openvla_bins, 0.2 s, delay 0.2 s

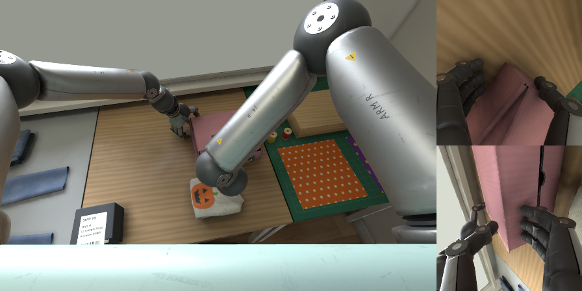R -10 14 671, -17 -27 95, 14 95 29, 32, tips 0 -26 145, 23 24 147, 0 24 146, -23 25 146. L -120 -89 843, 26 25 93, 61 -79 4, 76, tips 0 48 145, 23 -45 147, 0 -45 147, -23 -45 147. Base. Head 0 57. Camera 703, 0 -54 -84

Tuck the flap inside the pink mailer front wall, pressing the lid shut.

128 128 129 129 127 128 64 128 128 128 128 128 128 128 127 128 128 127 127 128 128 128 128 128 128 146 128 127 128 128 128 128 128 128 128 128 128 128 128 128 128 128 128
